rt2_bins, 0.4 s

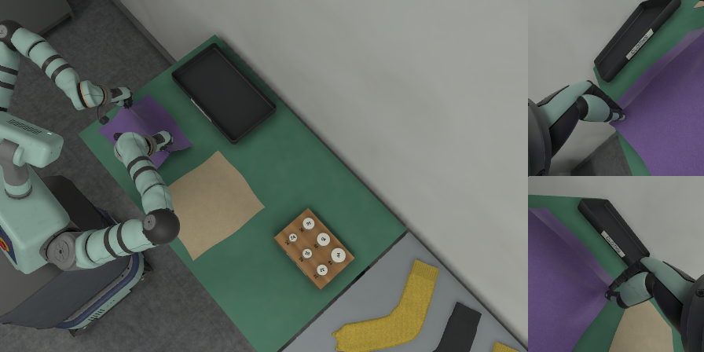R 535 -99 72, 0 0 -100, 100 1 0, 0, tips 13 32 103, 14 44 104, 5 38 52. L 533 98 70, 0 0 -100, -100 -1 1, 0, tips 13 -37 105, 13 -47 107, 5 -38 53. Base. Camera 366 -746 1555, 22 23 -95, 75 -66 1

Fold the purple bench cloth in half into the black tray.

0 127 128 192 128 128 128 255 128 128 128 128 128 128 128 128 128 127 128 192 128 128 128 255 128 128 128 128 128 128 128 128 128 128 128 128
